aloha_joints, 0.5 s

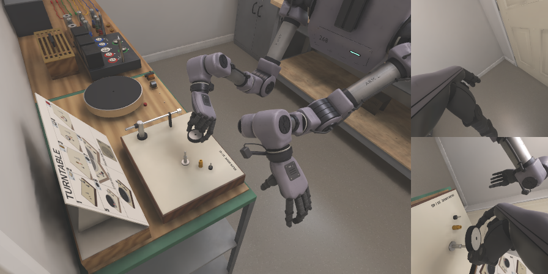R joints 27 -6 104 35 -93 -84, 603 -126 1045, 57 5 -82, 2 100 8, 34, tips 14 11 124, 23 76 125, 5 45 63, -12 43 55, -28 39 51. L joints 41 -19 71 -54 -106 75, 592 221 1058, 1 0 -100, -14 -99 0, 96, tips 15 12 123, 26 -105 124, 5 -106 125, -16 -106 122, -40 -102 103. Torso joints 608. Base. Camera 995 378 1697, -45 -52 -72, -78 62 4
[0.715, -0.328, 1.237, -0.945, -1.857, 1.308, 1.00, 0.015, 0.012, 0.123, 0.026, -0.105, 0.124, 0.005, -0.106, 0.125, -0.016, -0.106, 0.122, -0.040, -0.102, 0.103, 0.470, -0.098, 1.807, 0.603, -1.623, -1.475, 0.36, 0.014, 0.011, 0.124, 0.023, 0.076, 0.125, 0.005, 0.045, 0.063, -0.012, 0.043, 0.055, -0.028, 0.039, 0.051, 0.608, 0.000, 0.000, 0.000]

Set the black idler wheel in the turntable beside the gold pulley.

[0.716, -0.332, 1.234, -0.944, -1.857, 1.312, 1.00, 0.015, 0.012, 0.123, 0.026, -0.105, 0.124, 0.005, -0.106, 0.125, -0.016, -0.106, 0.122, -0.040, -0.102, 0.103, 0.472, -0.092, 1.807, 0.607, -1.624, -1.474, 0.20, 0.014, 0.024, 0.123, 0.022, 0.064, 0.123, 0.005, 0.045, 0.063, -0.012, 0.043, 0.055, -0.028, 0.040, 0.051, 0.608, -0.005, 0.082, 0.003]
